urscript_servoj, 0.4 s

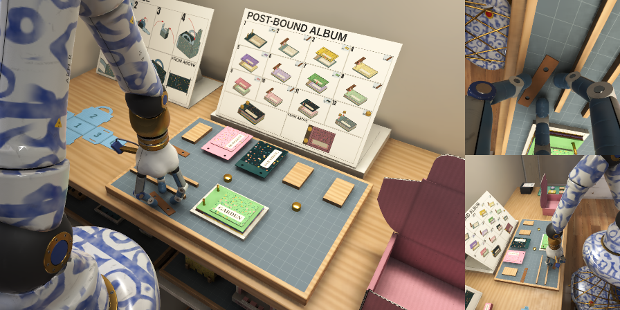R joints -17 26 1 132 -2 22 34, 382 102 41, 1 0 -100, 97 -25 1, 32, tips 0 -24 147, 21 12 147, -21 12 147. Torso joints 530. Base. Camera -47 -367 658, 65 43 -63, 55 -83 0
servoj([-0.2881, 0.4519, 0.0216, 2.3008, -0.0293, 0.3831, 0.5924])
rq_move(197)
set_thumb([0.000, -0.024, 0.147])
set_index([0.021, 0.012, 0.147])
set_middle([-0.021, 0.012, 0.147])
set_torso([0.530])
set_base([0.000, 0.000, 0.0000])

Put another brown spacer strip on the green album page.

servoj([-0.2884, 0.4583, 0.0212, 2.3001, -0.0290, 0.3769, 0.5922])
